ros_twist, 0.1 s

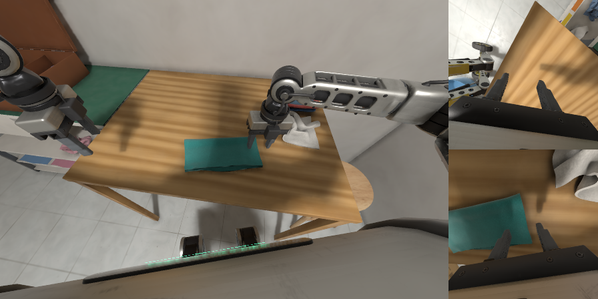R 388 -164 49, 0 9 -100, -5 -99 -9, 53. L 398 299 140, 0 0 -100, 100 6 0, 59. Base. Head -8 55. Camera 111 -10 442, 57 -8 -82, -14 -99 0

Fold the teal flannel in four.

right_twist: {linear: {x: -0.001, y: -0.001, z: -0.053}, angular: {x: 0.00, y: 0.00, z: 0.00}}
right_gripper: {position: 0.053}
left_twist: {linear: {x: 0.000, y: 0.000, z: 0.000}, angular: {x: 0.00, y: 0.00, z: 0.00}}
left_gripper: {position: 0.061}
cmd_vel: {linear: {x: 0.000, y: 0.000}, angular: {z: 0.00}}
head: {pan: 0.00, tilt: 0.00}
